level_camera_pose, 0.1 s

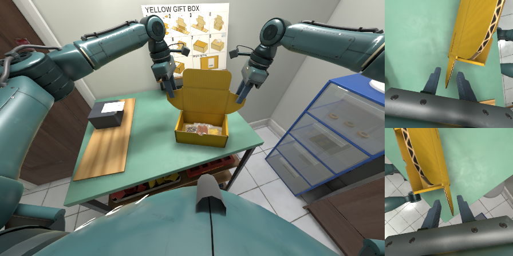R 181 283 428, -22 98 0, 14 3 99, 36. L -79 284 467, 20 98 -6, -14 -3 -99, 36. Base. Head 6 47. Camera 1217, 0 73 68, 100 0 0
R545571357478598500514503599036 L480571367520598494486497401036 B500500500 E500500

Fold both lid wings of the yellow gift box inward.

R545571357478598500514503599000 L480571367520598494487497401000
